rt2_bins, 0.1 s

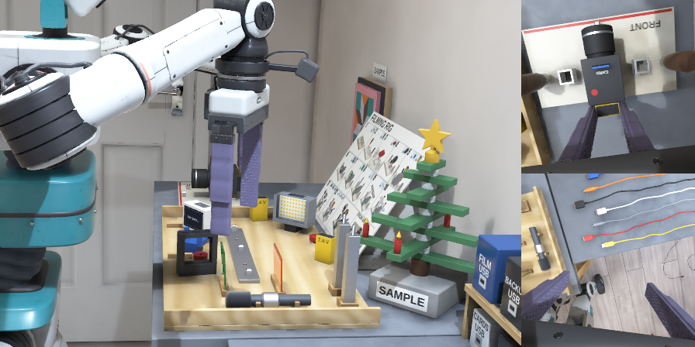R 330 -390 253, 0 0 -100, -42 -91 0, 128. L 503 533 94, 1 0 -100, 6 100 0, 37. Base. Camera 168 -1322 535, 20 95 -24, 98 -19 5

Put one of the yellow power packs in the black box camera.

0 128 128 128 128 128 128 0 128 128 128 128 128 128 159 128 128 128
